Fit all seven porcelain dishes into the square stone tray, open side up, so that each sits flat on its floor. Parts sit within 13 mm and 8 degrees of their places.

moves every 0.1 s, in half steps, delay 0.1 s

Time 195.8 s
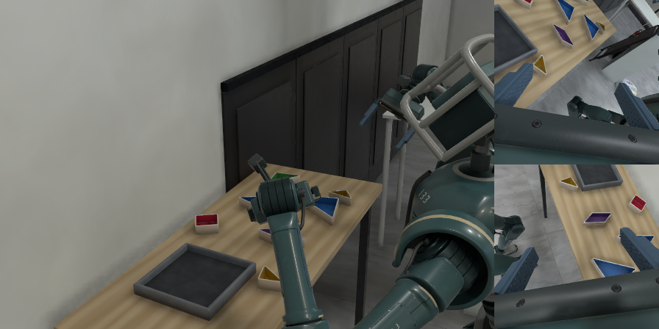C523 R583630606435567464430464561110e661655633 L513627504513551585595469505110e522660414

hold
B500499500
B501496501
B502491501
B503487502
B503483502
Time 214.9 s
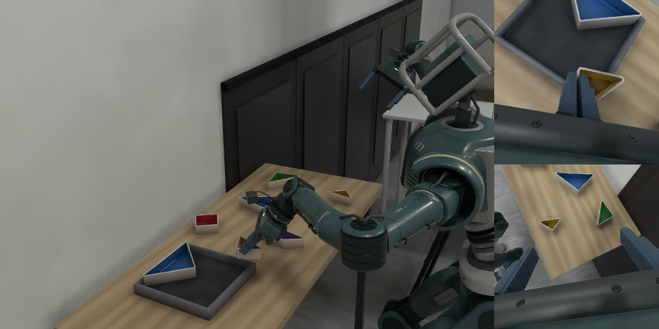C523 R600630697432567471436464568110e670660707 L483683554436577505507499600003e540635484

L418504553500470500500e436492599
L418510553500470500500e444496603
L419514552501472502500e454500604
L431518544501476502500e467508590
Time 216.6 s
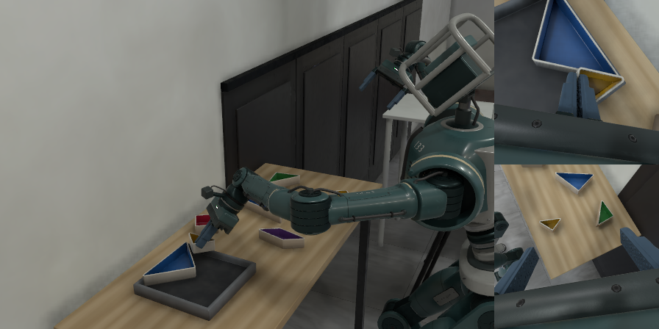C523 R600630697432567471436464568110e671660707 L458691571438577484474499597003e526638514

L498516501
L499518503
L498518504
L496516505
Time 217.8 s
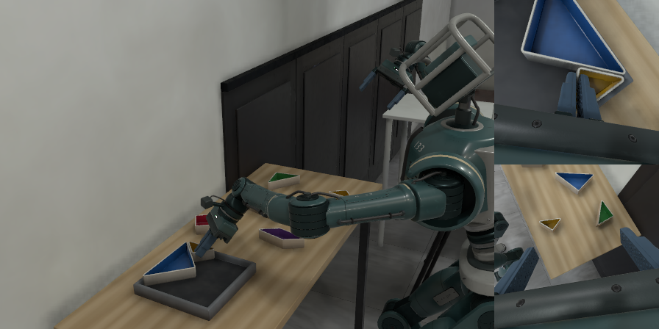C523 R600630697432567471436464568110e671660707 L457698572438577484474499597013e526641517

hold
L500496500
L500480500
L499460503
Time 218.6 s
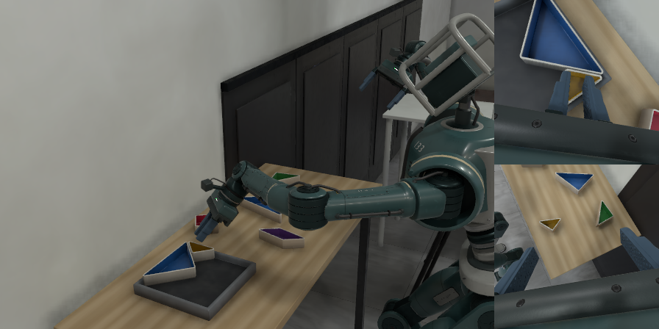C523 R600630697432567471436464568110e671660707 L458685580437576486477499597018e525636521

L516500602499512503500e495496574
L516506602499512503500
L518510601499512503500
L519514599500512500500
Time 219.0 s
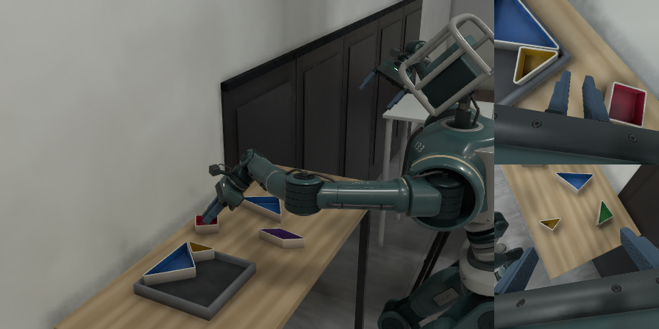C523 R600630697432567471436464568110e671660707 L462685602435575491486499599018e525637538

L515518586500510500500
L511516565501508502500
L505510535
L502502511
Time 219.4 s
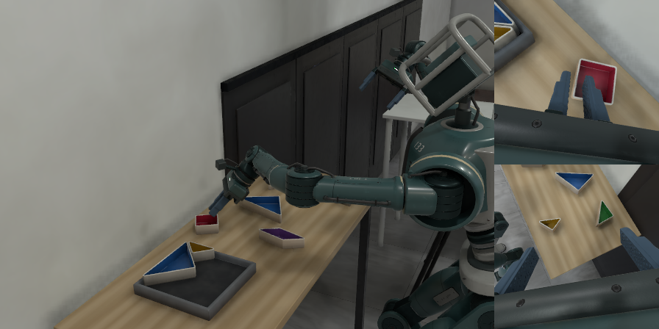C523 R600630697432567471436464568110e671660707 L464688616434575495491499600018e526639549

hold
hold
hold
hold
L482524498
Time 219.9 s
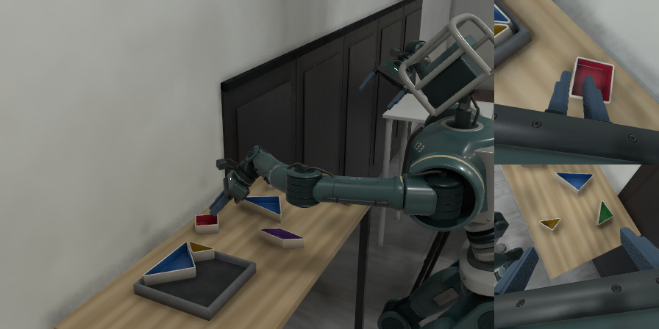C523 R600630697432567471436464568110e671660707 L464688616434575495491499600018e526639549

L468548495
L469556494
L482544498
L491530501
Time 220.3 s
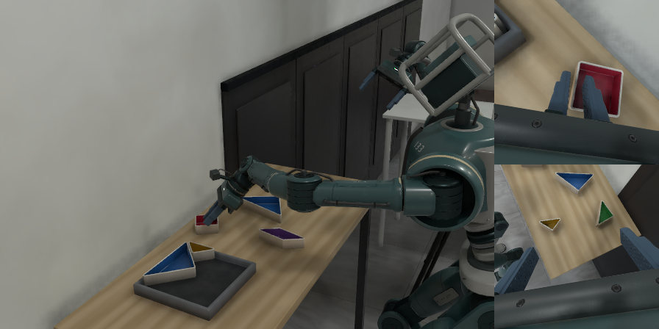C523 R600630697432567471436464568110e671660707 L459698615434575495491499600018e527644552

L496520501
L497510499
L500504500
hold
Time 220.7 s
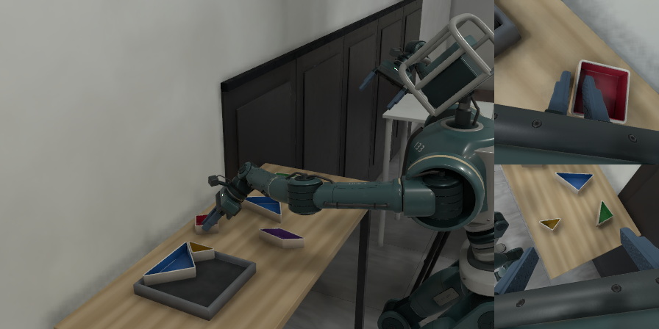C523 R600630697432567471436464568110e671660707 L458701615434575495491499600018e528646552

L503500501500502500482
L500500500
hold
hold
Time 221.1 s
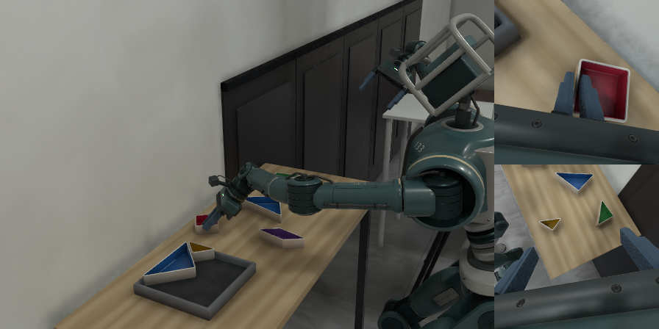C523 R600630697432567471436464568110e671660707 L458701615434575496492499600003e527646552

L500498500
L500482500
L500462500
L499434498
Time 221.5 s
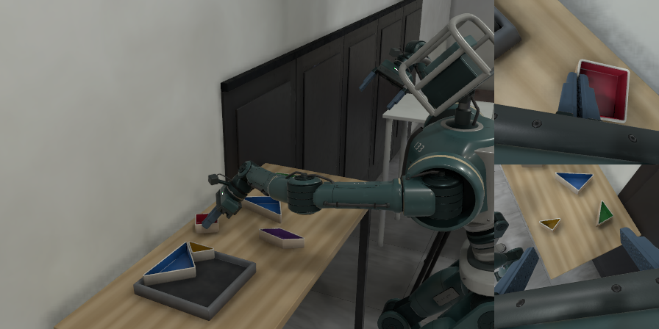C523 R600630697432567471436464568110e671660707 L458696615434575496492499600003e527644552

L499422498
L500444500
L501480502
hold
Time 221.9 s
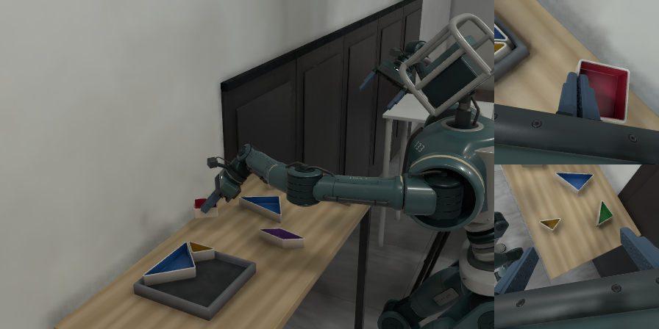C523 R600630697432567471436464568110e671660707 L458686615434575496492499600003e527639550

L500500500
L501498497500498500500
L503494479
L504488456500496500500
L506482423500494500500
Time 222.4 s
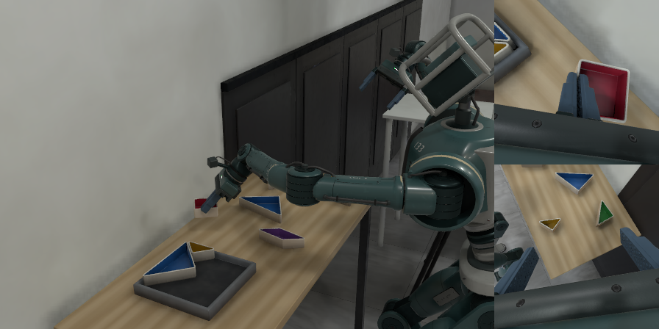C523 R600630697432567471436464568110e671660707 L458685612434575495491499600003e526638546

L510478401500490500500e490476410
L511482388500490500500
L512488386500490500500
L512498386499490498500
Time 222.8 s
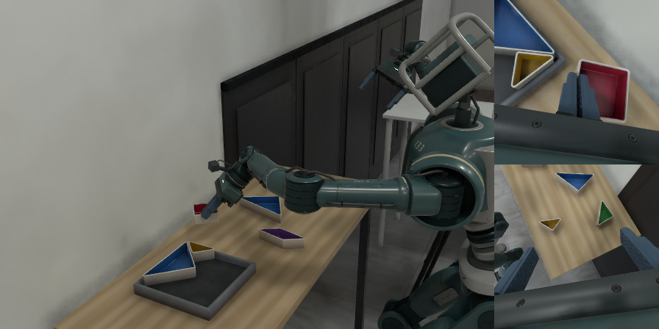C523 R600630697432567471436464568110e670660707 L461682592434575491485499599003e525634525

L513502387499490498500
L513510387500490500500
L511516391498490501500
L511520406499490498500
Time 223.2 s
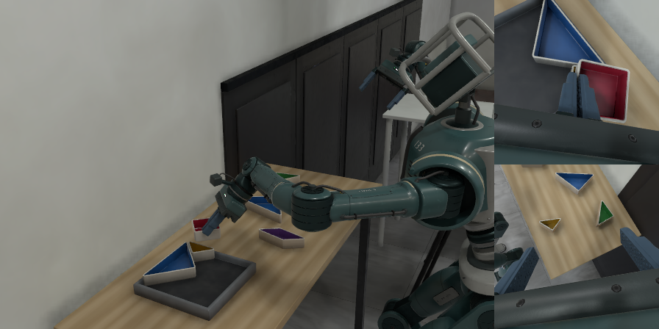C523 R600630697432567471436464568110e670660707 L463683568435575486478499598003e529635505

L508518427500492500500e523500445
L504512459500496500500
L501504487
hold
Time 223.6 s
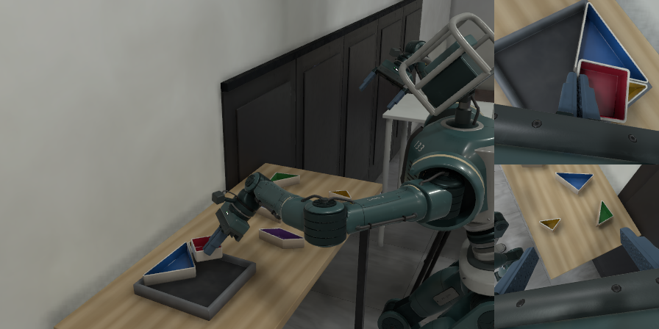C523 R600630697432567471436464568110e670660707 L464686555436575483474499597003e532635498

hold
L505508497
L509516496
L508522497
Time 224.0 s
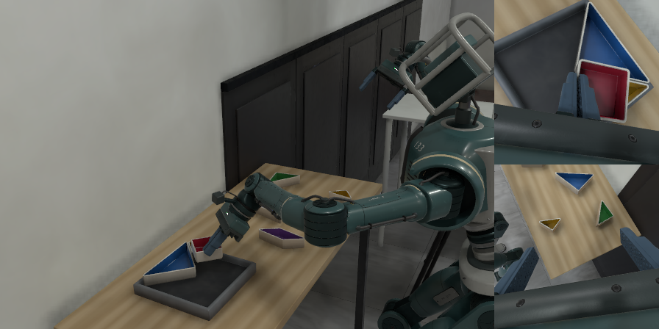C523 R600630697432567471436464568110e670660707 L465687555436575483474500597003e532636497

L502520499
L497520499
L496518501
L496518501
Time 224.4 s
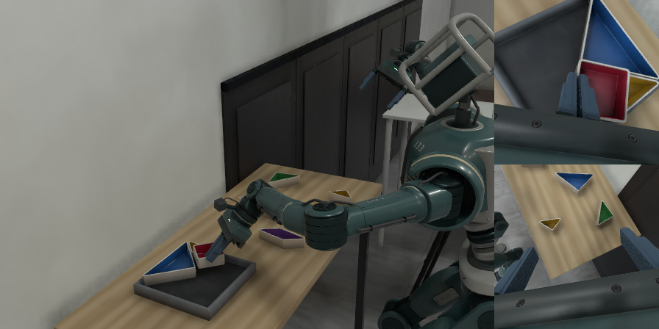C523 R600630697432567471436464568110e670660707 L465692555436575483474500597003e532638498

L498516501
L499518503
L498518504
L497514502
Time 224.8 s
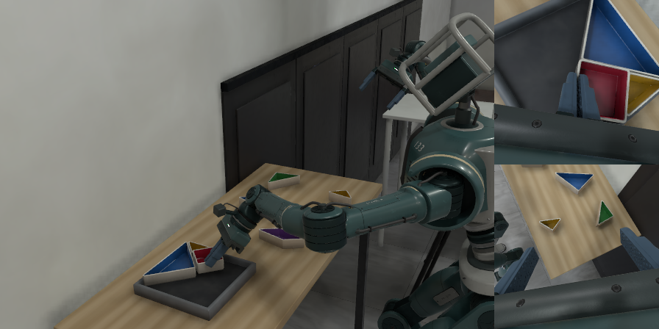C523 R600630697432567471436464568110e670660707 L465696555436575483474500597003e531639499

L498510501
hold
hold
L500500500
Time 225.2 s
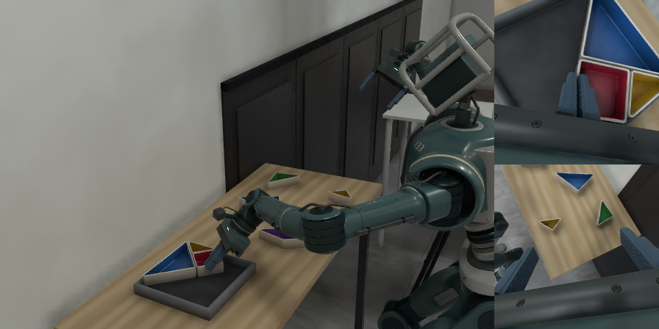C523 R600630697432567471436464568110e670660707 L464697555436575483474500597003e531640499

hold
L500500500500502500515
hold
L500500500500500500500
hold
L500496500
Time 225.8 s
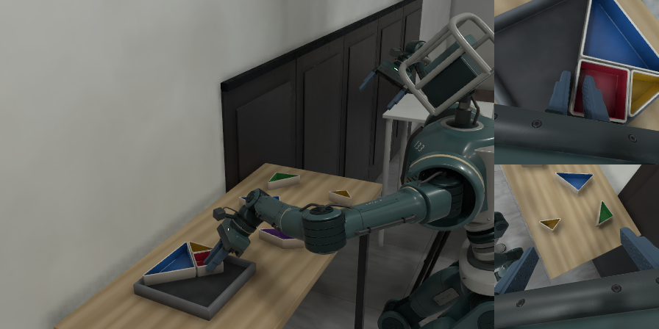C523 R600630697432567471436464568110e670660707 L464697555436575483475500597018e531640499

L499478498
L502458503
L521444520500506500500
L543442541500512500500
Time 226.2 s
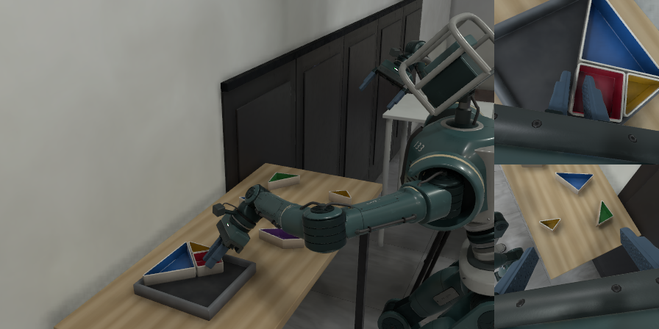C523 R600630697432567471436464568110e670660707 L465692556436575484475499597018e532637498

L562456562500516500500e495476513
L573476576502518499500
L580488579501520497500
L580492579501522497500
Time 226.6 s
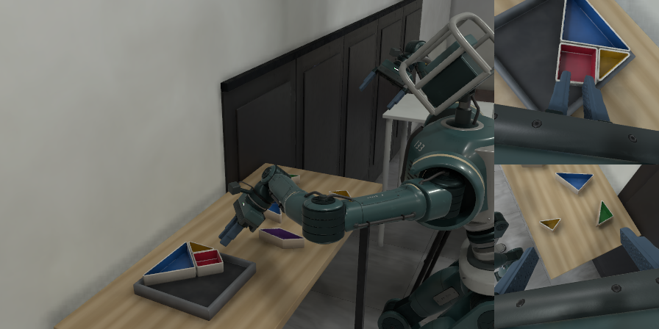C523 R600630697432567471436464568110e670660707 L479684569434575492487499599018e530634502

L580492579499522498500e484492545
L581494580500522500500e484490547
L581494580502522499500e484492552
L581496580501520497500e484496562
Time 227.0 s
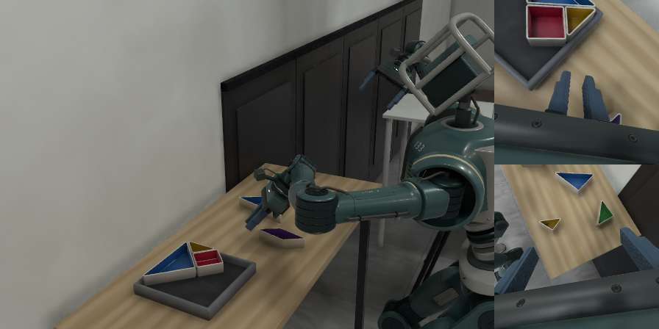C523 R600630697432567471436464568110e670660707 L496682586434575502503500600018e527633512

L581498580501520497500e486496568
L583498579501522497500e490494574
L583498579502522499500
L583500579502522499500
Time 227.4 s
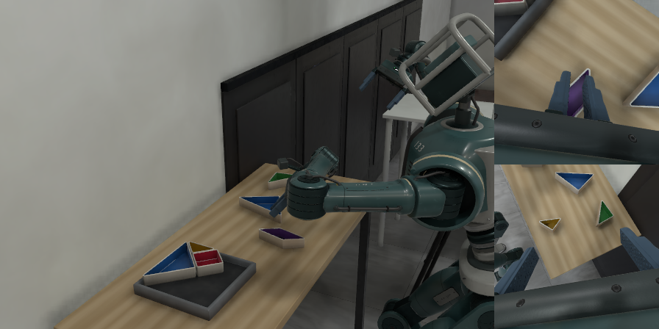C523 R600630697432567471436464568110e671660707 L513681602437576512518500598018e525632527

L581504580499522498500
L581504580499522498500
L581506580501522497500
L583506579501522497500e517502590
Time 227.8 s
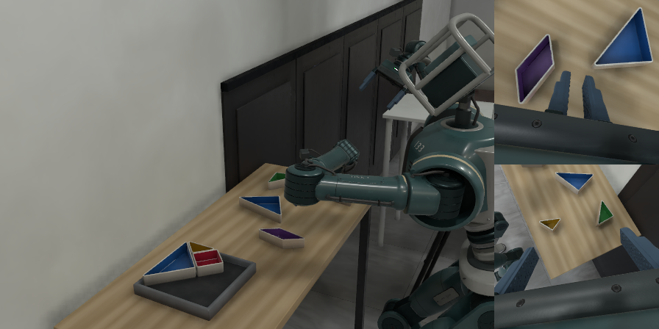C523 R600630697432567471436464568110e671660707 L531682619440577522534500594018e526633546

L582508578499520498500e523502591
L583510579500520500500e529502589
L583512579502522499500
L580510579502522499500
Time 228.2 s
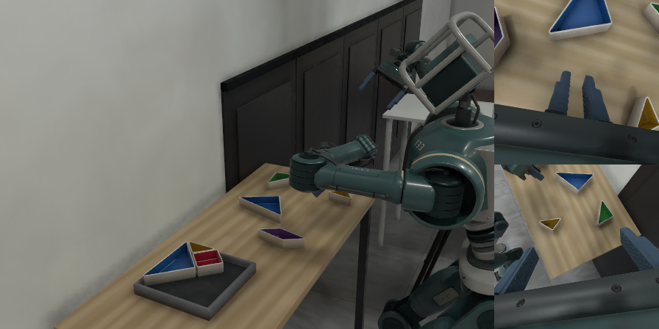C523 R600630697432567471436464568110e671660707 L548684635444577530547500588018e532634565

L582512578499522498500
L581516576499522498500
L569514567500520500500
L555510552502514499500
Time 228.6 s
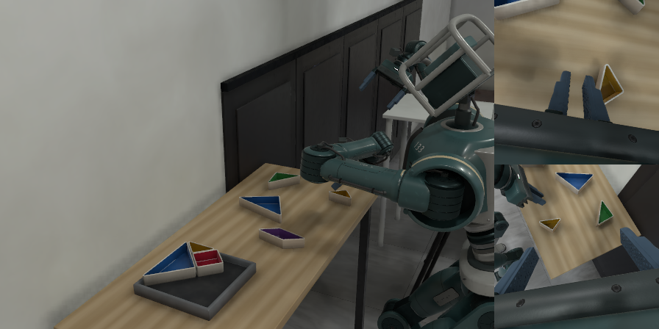C523 R600630697432567471436464568110e671660707 L567687653451578539562500579018e541636580

L532506529502508499500
hold
hold
hold
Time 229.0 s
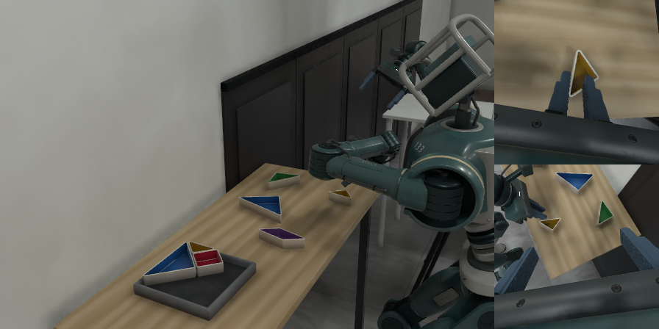C523 R600630697432567471436464568110e671660707 L571688657452578541565499576018e544637583

hold
hold
L483528511497500499500
L469554521
L472558519497500499500
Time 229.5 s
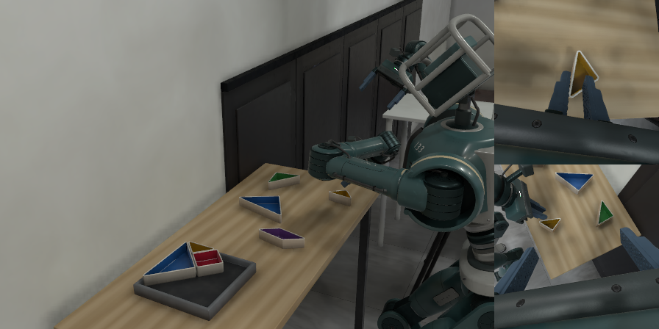C523 R600630697432567471436464568110e671660707 L569692658453578540564500576018e544640583

L486546512
L495532506
L497522502
L498510501
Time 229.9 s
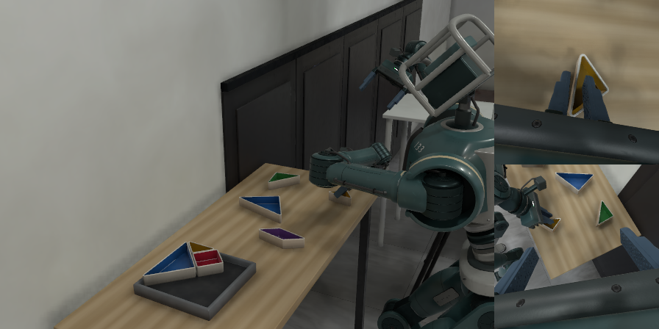C523 R600630697432567471436464568110e671660707 L565701661453579539564501576018e544644583

hold
L500500500
L500500500500500500482
hold
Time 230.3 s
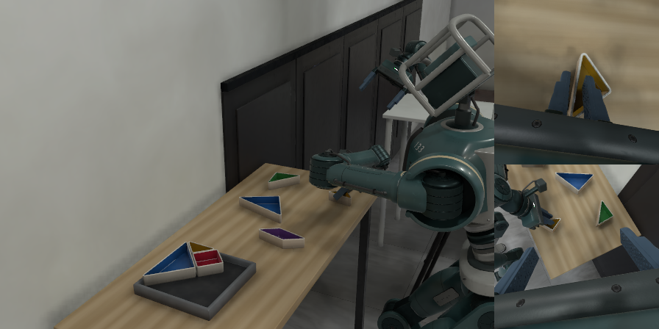C523 R600630697432567471436464568110e671660707 L565702661453579539564500576014e544644583

hold
hold
hold
hold
L500496500
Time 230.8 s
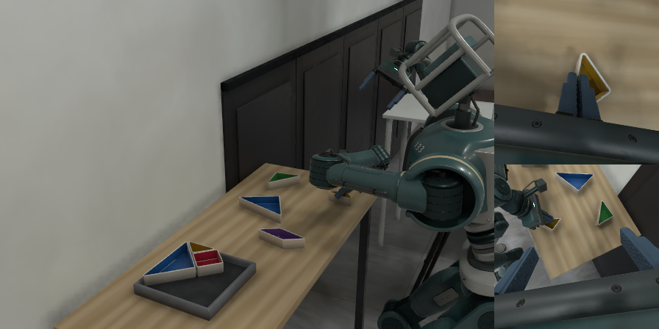C523 R600630697432567471436464568110e671660707 L565702661453579539564500576003e544644583

L500482500
L500464500
L497438499
L497422499
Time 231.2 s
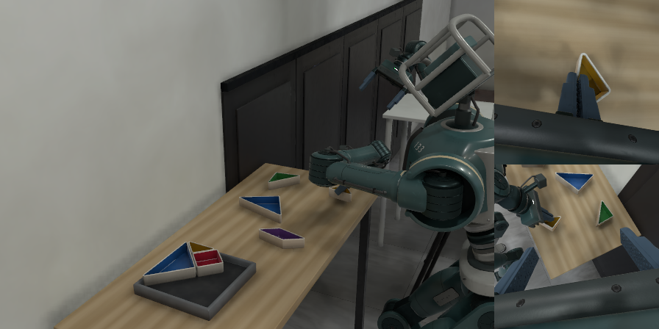C523 R600630697432567471436464568110e671660707 L565694661453579539565500576003e544640583

L500444500
hold
L500498500
hold
L498500497500498500500
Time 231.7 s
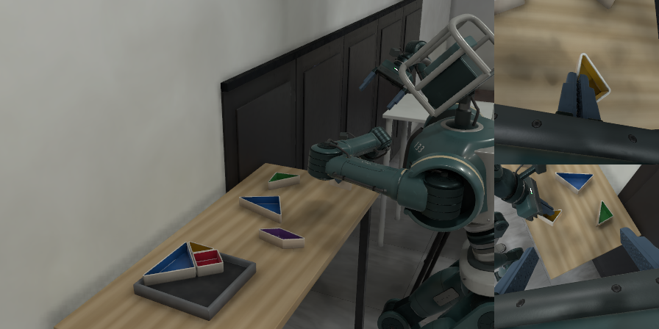C523 R600630697432567471436464568110e671660707 L565687661453579539565500576003e543637582

L483498482500492500500
L467492462500484500500e481486476
L445486436500472500500
L429486417500464500500
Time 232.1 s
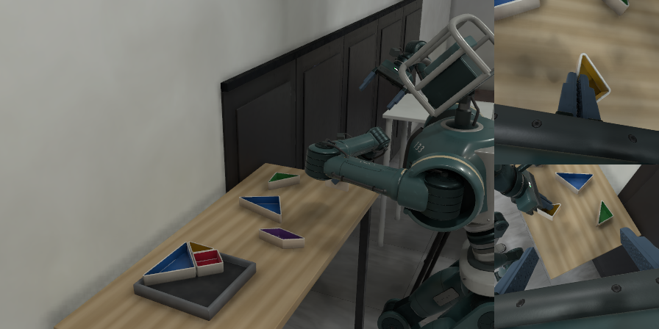C523 R600630697432567471436464568110e671660707 L559685653448579534555500583003e540635578

L421486409500460500500
L420486407500460500500
L421488409500460500500
L421490409498460501500e472478434
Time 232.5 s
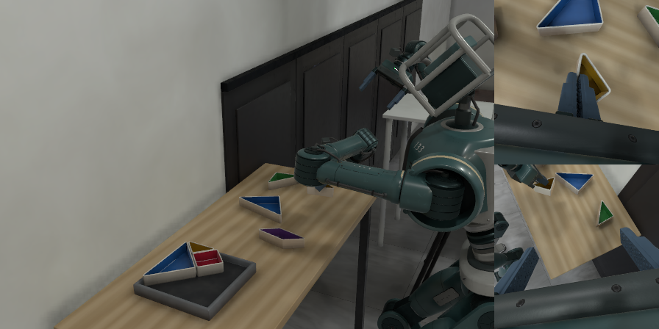C523 R600630697432567471436464568110e671660707 L542682634441579519530500596003e531634563

L422492406498460501500e477464431
L423492407498460501500e482454427
L423496407500460500500e487464427
L421494409500460500500e489480430
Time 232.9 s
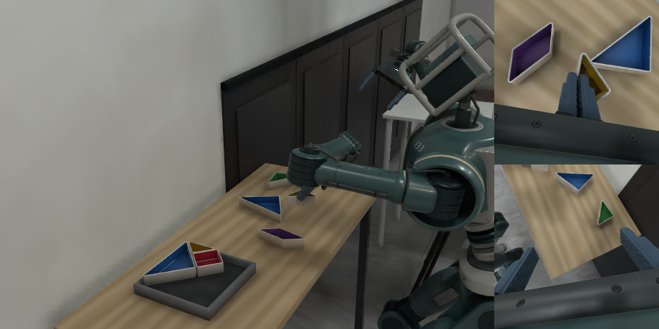C523 R600630697432567471436464568110e671660707 L526681615438578501501500600003e527626548

L423498407499460498500e489494427
L423500407498460501500e493502432
L424500409498460501500e496504433
L424502409498460501500e499502438
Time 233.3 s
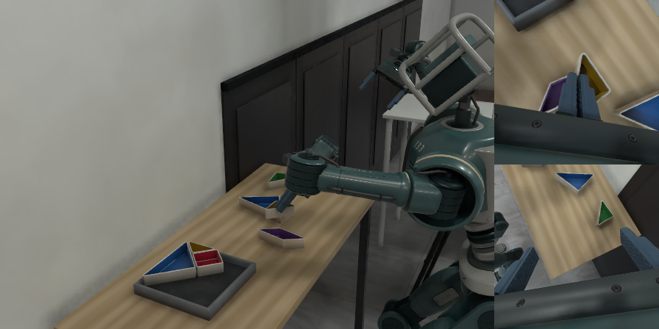C523 R600630697432567471436464568110e670660707 L509681595441579482472500596003e525626533

L424504409500460500500
L425506408500462500500
L427508410498462501500
L427508410498462501500
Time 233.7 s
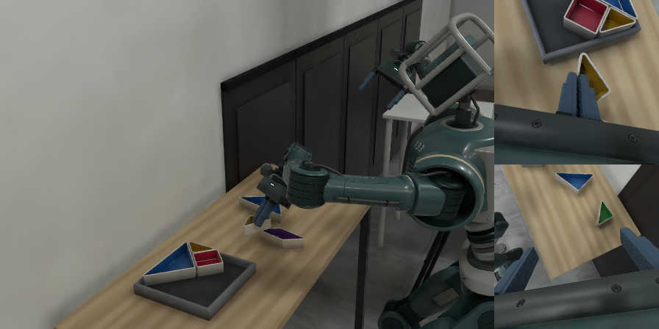C523 R600630697432567471436464568110e670660707 L493682576448579466446500584003e526627521

L427510410498462501500
L427510410500462500500
L428512411500462500500
L430514415499464503500
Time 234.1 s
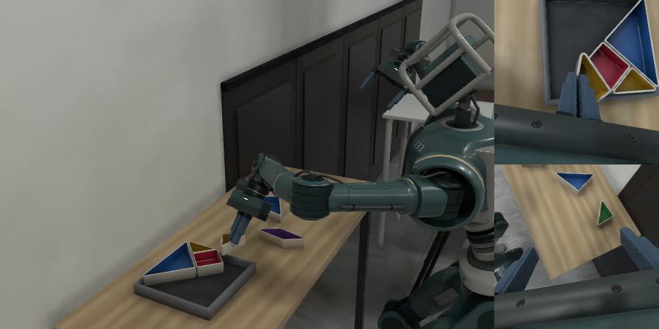C523 R600630697432567471436464568110e670660707 L477684557460579453424501565003e526630515

L438514426499468503500e499508498
L451512442498474501500e499506503
L473504467500486500500e499500503
hold
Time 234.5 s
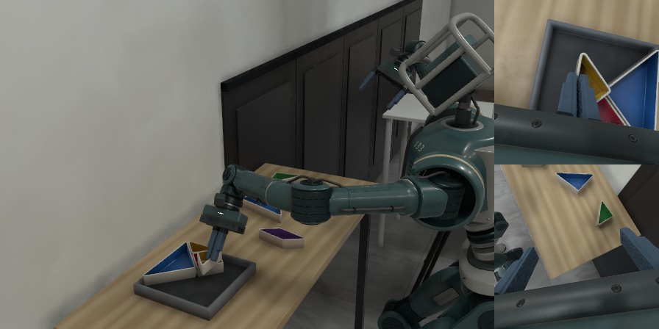C523 R600630697432567471436464568110e670660707 L467687545469579446413500550003e526632514

L500498500
hold
hold
hold
L502508499
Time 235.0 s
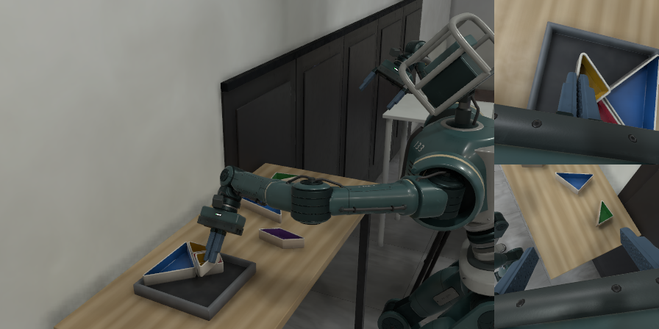C523 R600630697432567471436464568110e670660707 L467686545469579446413500550003e526631514

L502516499501500502500
L502520499
L501520502
L499520503
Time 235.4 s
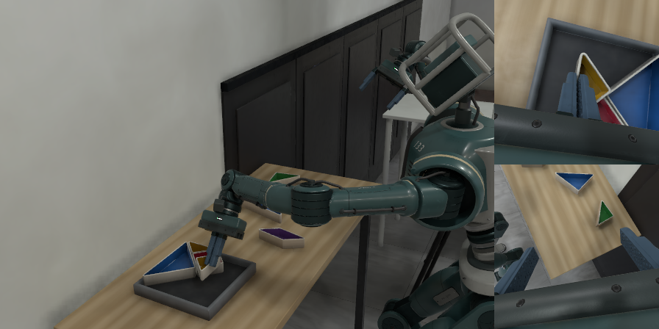C523 R600630697432567471436464568110e670660707 L467690545469579447413499550003e526633514

L499520503
L499518503
L499518503
L499518503
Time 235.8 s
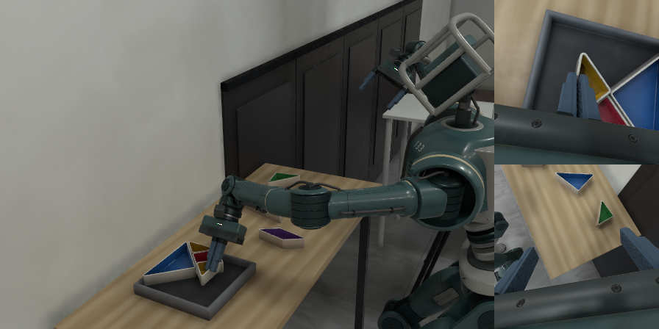C523 R600630697432567471436464568110e670660707 L467694545469579447413499550003e526635515

L500518500
L500514500
L500510500
hold
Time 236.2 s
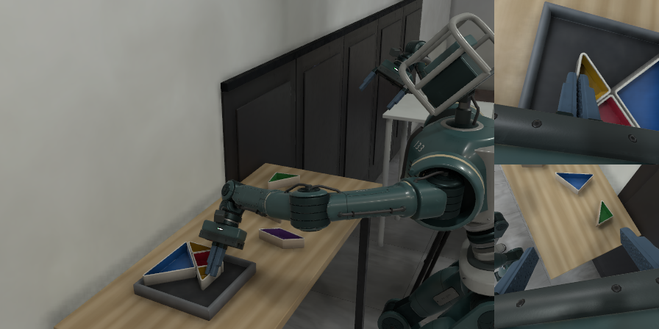C523 R600630697432567471436464568110e670660707 L467697546469579447413499550003e526636515

hold
L500502500500500500515
hold
hold
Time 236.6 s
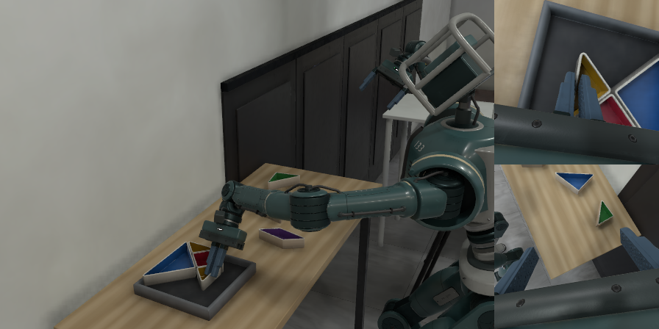C523 R600630697432567471436464568110e670660707 L467697546469579447413499550016e526637515

hold
L500488500
L500468500
L508448512500504500500
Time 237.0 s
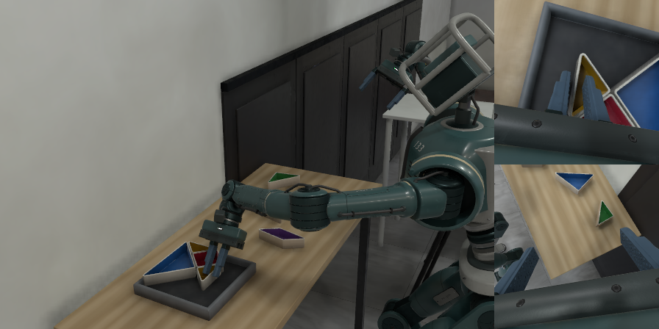C523 R600630697432567471436464568110e670660707 L467695546469579447413499550018e526635515

L521438531502514499500
L538444552502524499500
L550464570500532500500
L557482580500536500500
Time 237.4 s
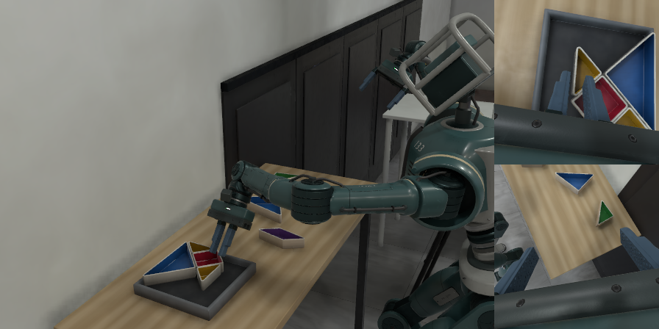C523 R600630697432567471436464568110e670660707 L474684555461579453422499563018e527630514

L559488583500538500500
L559492580502536499500e497484524
L558496582501536497500
L559502583501538497500
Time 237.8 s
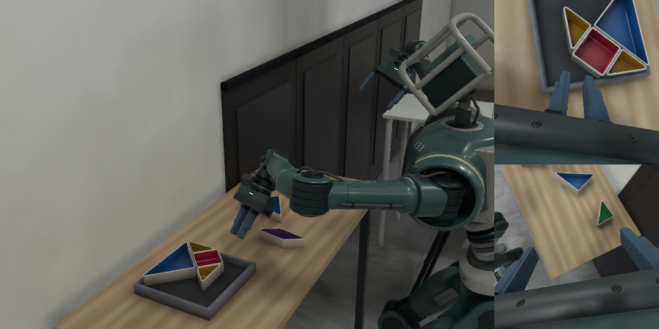C523 R600630697432567471436464568110e670660707 L489682575449579467445499584018e526627519

L559504583502538499500
L561508582502538499500
L561512582502538499500
L561516582500538500500
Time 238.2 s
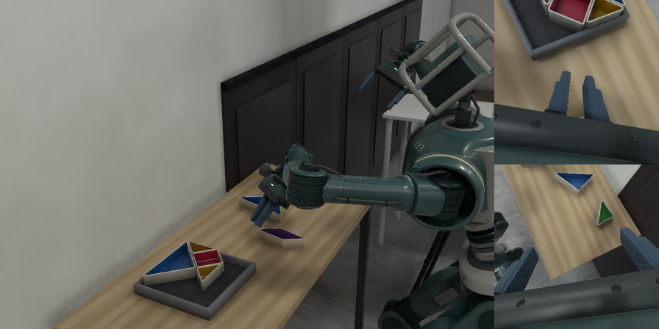C523 R600630697432567471436464568110e670660707 L500683590443580481467499594018e525628527

L559520583500536500500e498502554
L554520577501534497500e500502550
L547518565502530499500e501508540
L532514544502520499500e501506526
